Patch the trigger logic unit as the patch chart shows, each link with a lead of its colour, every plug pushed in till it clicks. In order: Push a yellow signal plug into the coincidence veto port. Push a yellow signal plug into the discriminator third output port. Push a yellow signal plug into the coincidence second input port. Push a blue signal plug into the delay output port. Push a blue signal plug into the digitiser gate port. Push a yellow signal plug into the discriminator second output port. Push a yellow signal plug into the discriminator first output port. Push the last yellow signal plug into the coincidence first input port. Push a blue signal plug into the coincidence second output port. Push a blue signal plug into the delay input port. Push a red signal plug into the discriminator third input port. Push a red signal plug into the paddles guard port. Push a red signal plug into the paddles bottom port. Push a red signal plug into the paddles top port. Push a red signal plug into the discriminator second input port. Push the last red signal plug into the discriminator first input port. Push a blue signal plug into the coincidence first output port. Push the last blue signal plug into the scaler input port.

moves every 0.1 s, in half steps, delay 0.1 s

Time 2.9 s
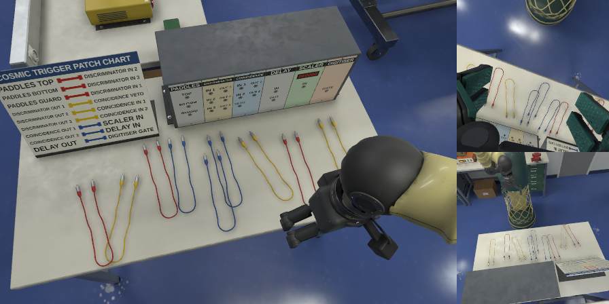C562 R545632290500600500405500470112e635532223

hold
B500500505
B500500516
B500500531
R495500499 B500500546
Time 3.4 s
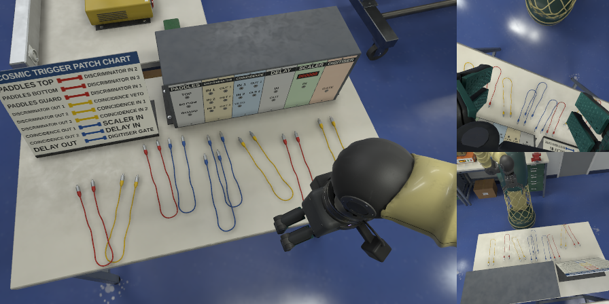C562 R538632288500600500406500465112e631532225

B500500558
R495500499 B500500565
B500500570
B500500569
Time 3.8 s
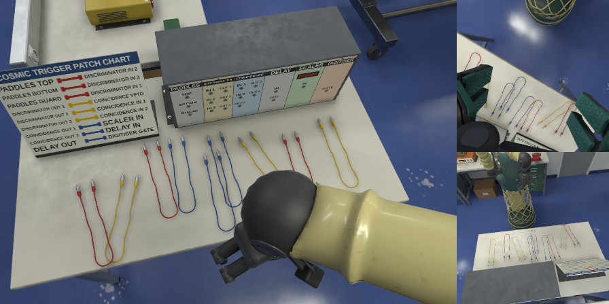C562 R510632275500600500415500448112e613532231

B500500565
B500500557
B500500546
B500500532
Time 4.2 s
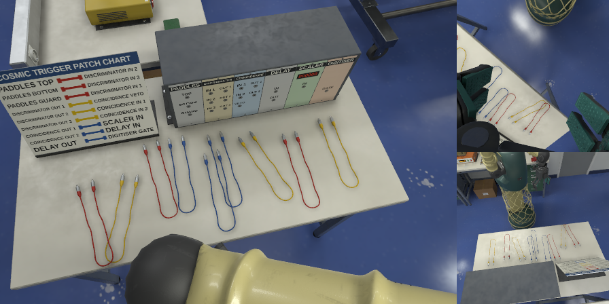C562 R487632259501600500425501434112e596532234

R503500501 B500500516
R507500503
hold
hold
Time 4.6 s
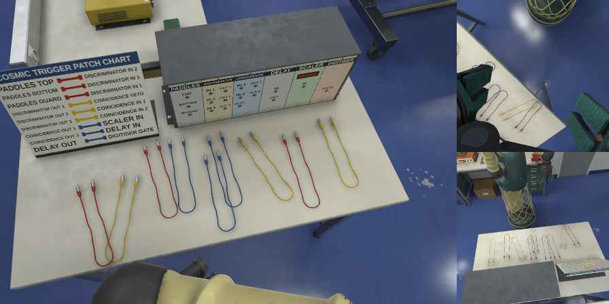C562 R484632256501600500427500432112e594532234

hold
hold
hold
R497502499499502503500
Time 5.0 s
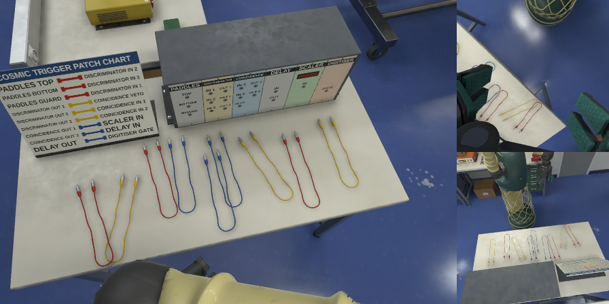C562 R484632257500600500427500432112e594532234

R493506500497504507500
R487508501495506508500
R482510501493508511500
R477514500492510514500e508510530
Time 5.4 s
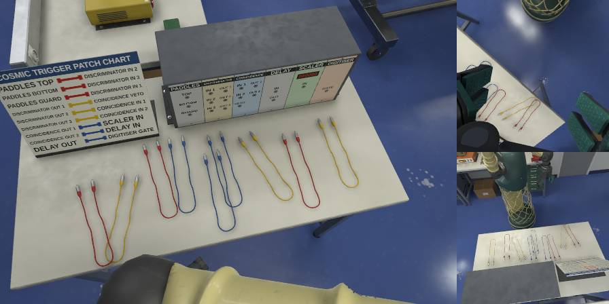C562 R482634257494600496424493435112e595533237

R471516499490512518500
R468516501487514522500
R464514503486518523500e513518541
R461514505483522526500e514522547
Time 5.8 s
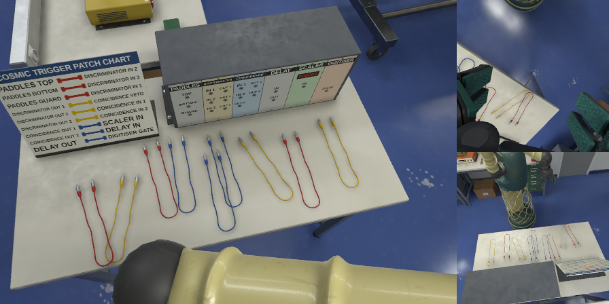C562 R475638257479597489419477446112e596536245

R457514507480526528500e517524553
R458512511478528529500e518526554
R455508515476532530500e520530558
R455506522475536531500e523534563
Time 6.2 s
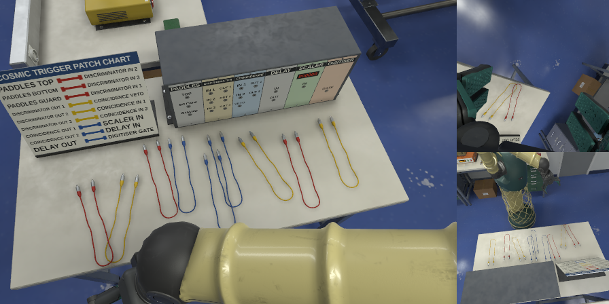C562 R465640259457588481418453469112e600541256

R456502528473538533500e526538564
R459500536471540534500e527542565
R464498545467544534500e530546566
R469498553467546534500e532548565
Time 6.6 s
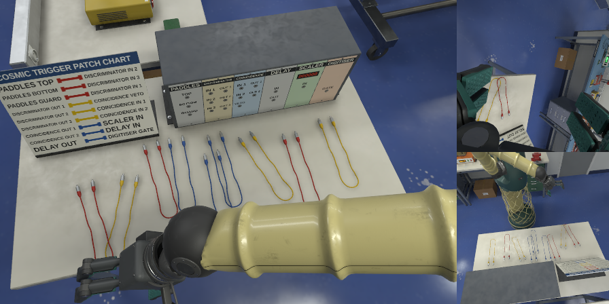C562 R457641266435573480425434500112e603548266

R475498564466548532500e532552565
R483498573464550533500
R493502581463552531500
R505506590462554530500
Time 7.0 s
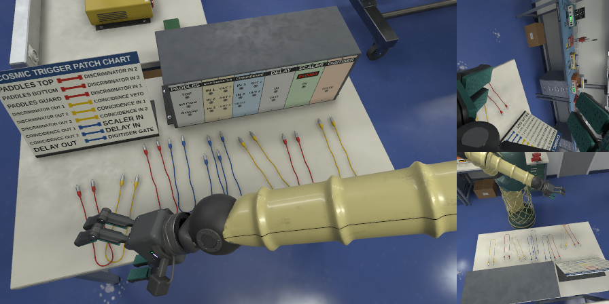C562 R452641283413549494455425548112e611561282

R515510596462556530500e538562556
R525516601464556529500e538562552
R536522604465556528500e539564549
R548528604467556527500e539564546
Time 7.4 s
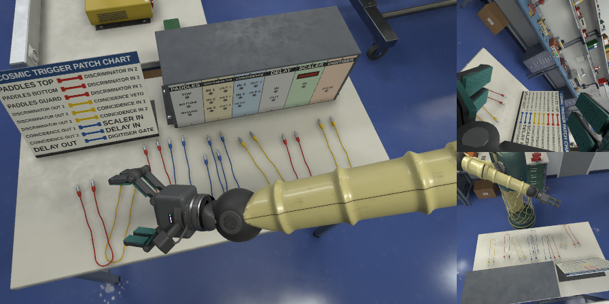C562 R457644305408532521496438579112e619574294

R559534602469556526500e541562541
R569540601468556524500e540562536
R577548594469556523500
R583550585475554520500
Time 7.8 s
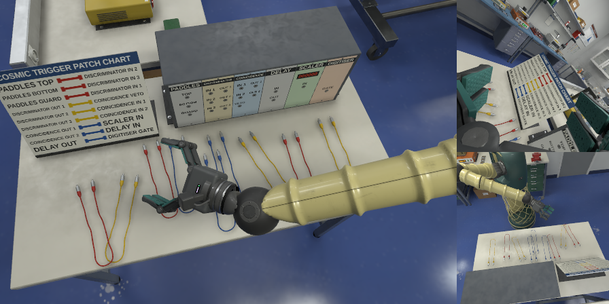C562 R472653326418525551540462583112e628588302

R588552578476552519500
R591552571478550518500
R592554561480548514500
R592552552484546512500
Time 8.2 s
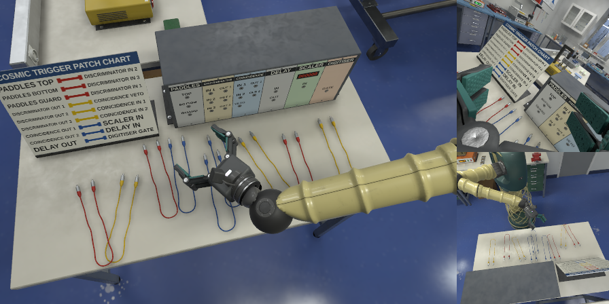C562 R491664342437526573572482567112e637599306

R589550545486544511500e527544514
R584546536487540510500e530542512
R579542527489536509500e526534508
R573536521491532508500e522528506
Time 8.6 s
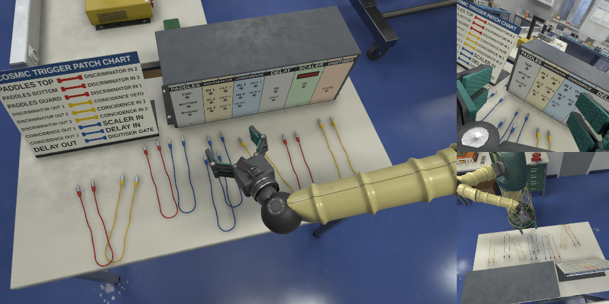C562 R510674351459530586589494545112e643608309

R563532516493528504500e519524505
R554526512495524503500e512524504
R545522508495520503500
R535518505497516502500
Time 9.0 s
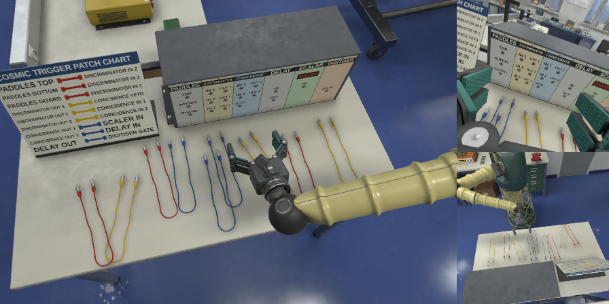C562 R522680354473533590596499529112e648613310

R524512502498510501500
R512506500500506500500
hold
hold
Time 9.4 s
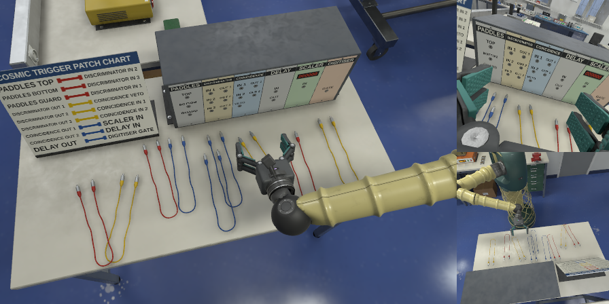C562 R526682354478534591597500524112e648614310

R499498498
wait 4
R499498498
hold
hold
hold
R497516507500496500460
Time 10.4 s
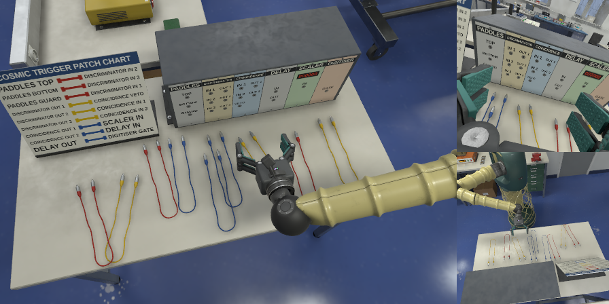C562 R526682354478534591597500524112e648614310

R494536517500492500460
R492560530500488500460
R491578540500484500460
R490586546500482500466
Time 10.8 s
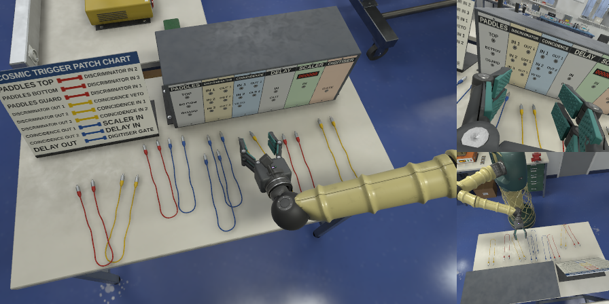C562 R524694360470534589595500532058e648619311

R490586546500482500500
R491586543500482500500
R491586543498482501500
R491586543498482501500
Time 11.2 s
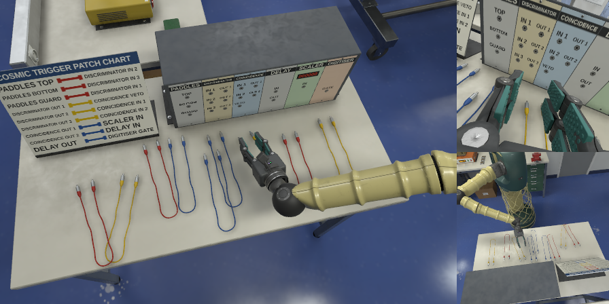C562 R522713370459534585590500543040e646628314

R491584543500484500500
R492566533500488500500
R494544522
R498520508
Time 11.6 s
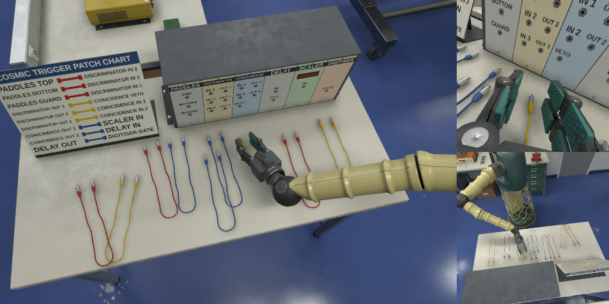C562 R520728378453535581586500550040e643636316

R498506501500498500500
R499500498
hold
R498500501500500500488
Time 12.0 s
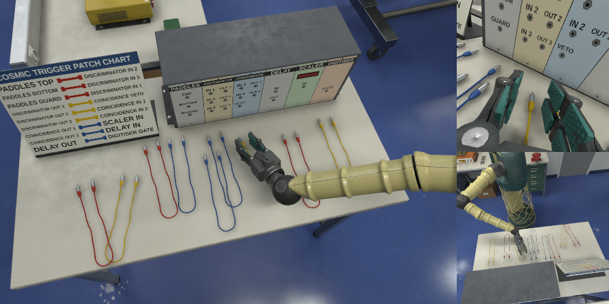C562 R520729378452535581586500551040e643636316

R496506509
R497514518500498500500
R497524523500496500500
R497530523
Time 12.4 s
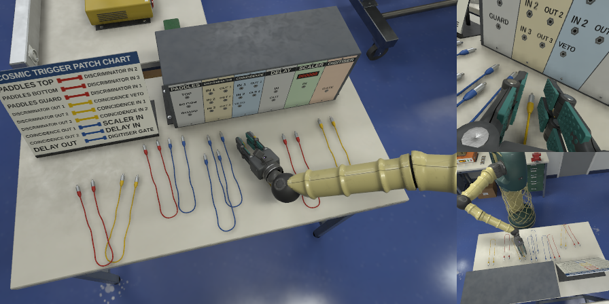C562 R519732382451535580585500552028e641638316

R498528513
R499518503
R501508497
hold
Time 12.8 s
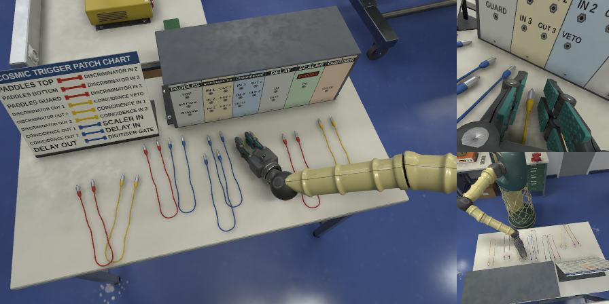C562 R519736383450534580585500553028e639641317

hold
R499502498500500500472
hold
hold
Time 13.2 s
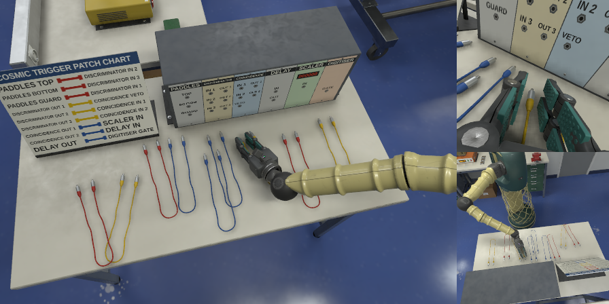C562 R519736383450534580585500553011e639641317

hold
R500498500
R500486500
R499470503500502500500
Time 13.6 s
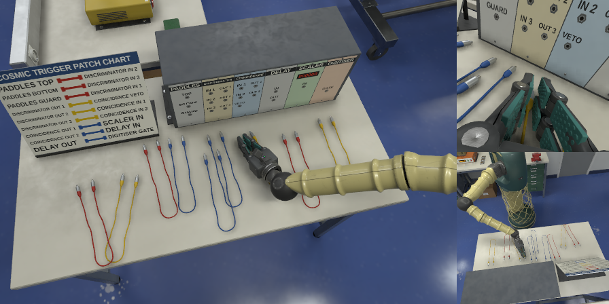C562 R519735383450534580585500553010e640641317

R500456507500512500500
R501450513500522500500
R498448520499532498500
R498452524499536498500
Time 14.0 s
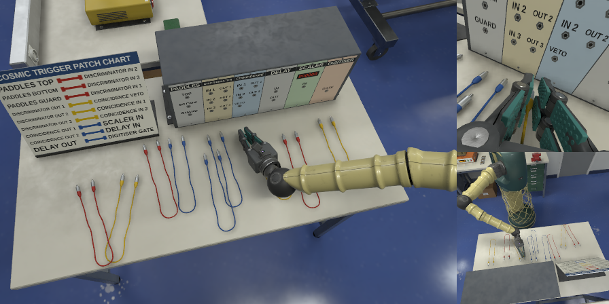C562 R519725387462535586592500540010e636635317

R500460523502532499500
R501470518502524499500
R499482510
R497492502500504500500
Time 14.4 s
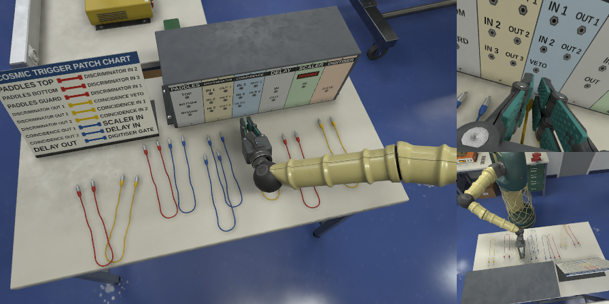C562 R520719391477534591597500524010e631632317

R497498499
hold
hold
R499498503
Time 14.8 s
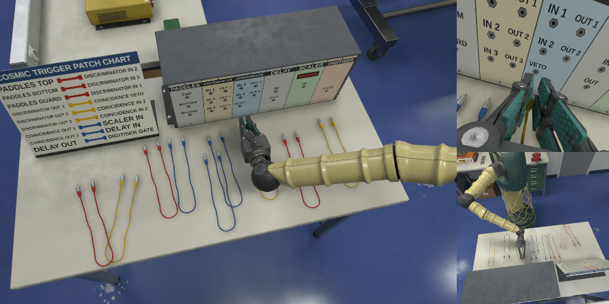C562 R519719391478535591597500524010e629632317

R497500523
R493500544
R489502551
R488500547
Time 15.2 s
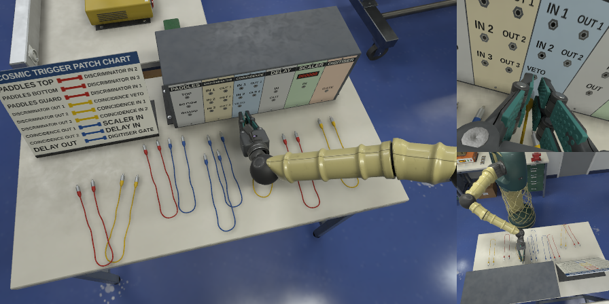C562 R518719399478535591597500523010e626633317

R490498534
R493496523
R495496519
R495498519
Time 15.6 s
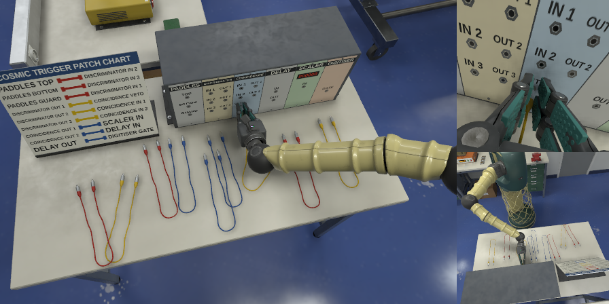C562 R516719405478535591597500524010e623633318

R495498519
R494500517
hold
R496500509
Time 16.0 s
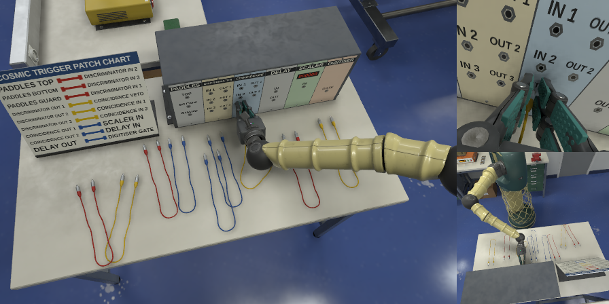C562 R516719406478536591597500523011e622633318

R498500504
R499500498
R498500497
hold
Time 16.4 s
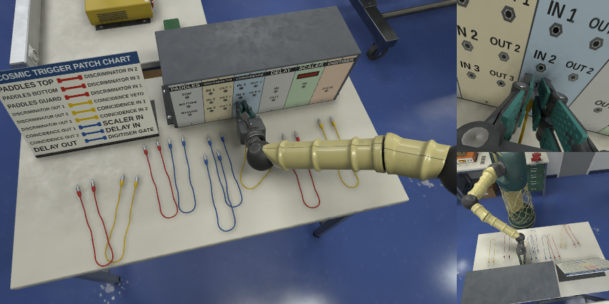C562 R516719406478534591597500523011e623634318

hold
R499500498500500500515
hold
hold
